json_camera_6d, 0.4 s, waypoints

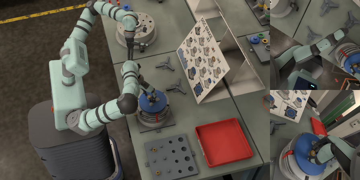R 75 31 1856, 7 59 80, 85 38 -36, 24, tips 13 21 104, 18 58 105, 3 58 105. L -19 -178 1915, 3 98 -21, 12 -21 -97, 71, tips 101 -4 42, 19 -89 104, 4 -85 108. Base. Camera 2545, -7 -59 -80
{"right": {"position": [0.075, 0.031, 1.856], "rotation": [0.520, -0.708, 0.478, 0.851, 0.382, -0.360], "gripper": 0.024, "thumb": [0.013, 0.021, 0.104], "index": [0.018, 0.058, 0.105], "middle": [0.003, 0.058, 0.105]}, "left": {"position": [-0.019, -0.178, 1.915], "rotation": [0.992, -0.003, 0.125, 0.122, -0.210, -0.970], "gripper": 0.071, "thumb": [0.101, -0.004, 0.042], "index": [0.019, -0.089, 0.104], "middle": [0.004, -0.085, 0.108]}, "base": [0.000, 0.000, 0.000]}

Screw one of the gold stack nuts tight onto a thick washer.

{"right": {"position": [0.073, 0.031, 1.856], "rotation": [-0.129, -0.795, 0.593, 0.989, -0.150, 0.015], "gripper": 0.024, "thumb": [0.013, 0.021, 0.104], "index": [0.018, 0.057, 0.105], "middle": [0.003, 0.057, 0.105]}, "left": {"position": [-0.019, -0.177, 1.914], "rotation": [0.992, -0.003, 0.126, 0.122, -0.208, -0.970], "gripper": 0.071, "thumb": [0.101, -0.004, 0.042], "index": [0.019, -0.090, 0.104], "middle": [0.004, -0.086, 0.107]}, "base": [0.000, 0.000, 0.000]}
